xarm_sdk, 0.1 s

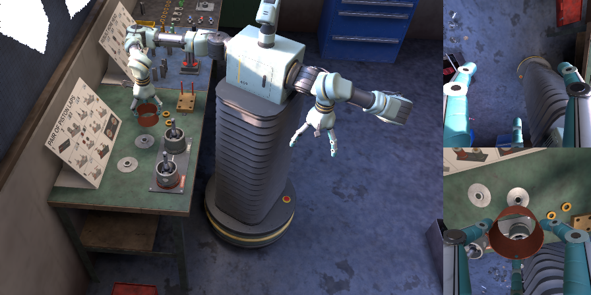R 388 -355 217, 1 0 -100, -98 22 -1, 88, tips 0 -54 147, 44 25 146, -45 25 146. L 305 367 385, 0 0 -100, 72 -70 0, 142, tips 0 82 147, 71 -41 147, -71 -41 147. Base. Camera 1303 620 1390, -57 -37 -73, -56 83 2
right.set_servo_cartesian([388.0, -355.4, 217.2, -179.7, 0.0, -102.5])
right.set_gripper_position(526)
right.move_thumb(0.0, -53.8, 146.6)
right.move_index(44.0, 25.0, 146.3)
right.move_middle(-45.2, 24.7, 146.3)
left.set_servo_cartesian([304.9, 367.0, 385.2, -179.9, 0.0, 45.7])
left.set_gripper_position(850)
left.move_thumb(0.0, 82.0, 146.6)
left.move_index(71.1, -41.0, 146.5)
left.move_middle(-71.1, -41.0, 146.5)
base.move(0.0, 0.0, 0.0)

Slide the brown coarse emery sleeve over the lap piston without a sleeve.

right.set_servo_cartesian([428.3, -286.1, 243.8, -179.3, 0.2, -82.6])
right.set_gripper_position(440)
right.move_thumb(0.0, -41.1, 145.7)
right.move_index(27.5, 15.5, 143.8)
right.move_middle(-29.8, 15.4, 144.3)
left.set_servo_cartesian([304.8, 367.2, 385.1, -179.9, 0.0, 45.7])
base.move(0.1, 0.1, 0.0)
